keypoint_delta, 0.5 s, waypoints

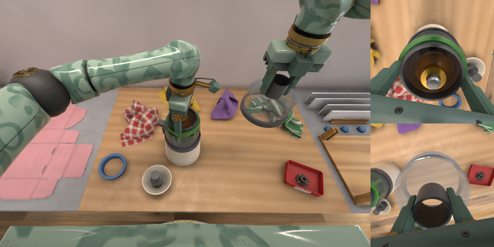R 238 298 325, 0 100 1, 100 0 -5, 48. L -8 424 330, -1 100 0, -25 -1 -97, 99. Base. Head 0 54. Camera 662, 0 81 58, 100 0 0

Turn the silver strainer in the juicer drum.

R501500500510500500490500501 L507496503548501509458498496
